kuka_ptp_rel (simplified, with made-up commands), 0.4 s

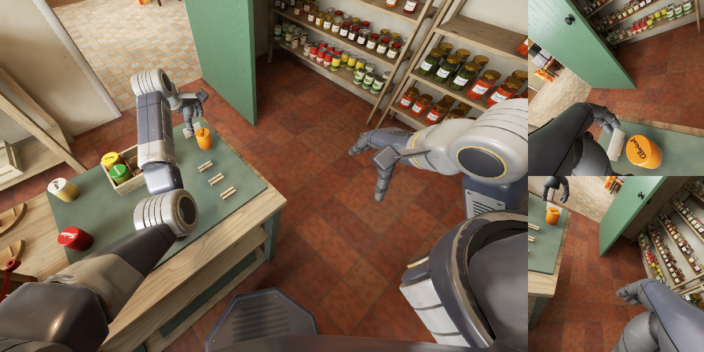R joints 76 55 -46 141 65 -116 32, 329 -275 1049, 0 0 -100, 100 0 0, 96, tips 15 -12 123, 21 106 124, 4 106 125, -13 107 122, -28 104 102. L joints -15 58 21 51 -8 -71 -17, 703 110 915, -1 0 -100, -96 26 1, 67, tips 15 -5 124, 24 -88 125, 7 -88 125, -10 -40 66, -21 -39 59. Torso joints 580. Base. Camera 104 -15 1429, 55 -10 -83, -18 -98 0

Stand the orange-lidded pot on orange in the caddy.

R: PTP_REL {A1 0.07, A2 -0.04, A3 0.01, A4 0.01, A5 0.01, A6 0.01, A7 -0.06}
L: PTP_REL {A1 -0.40, A2 -0.03, A3 -0.30, A4 -2.52, A5 -0.27, A6 2.58, A7 1.00}
L: GRIP(67.3)
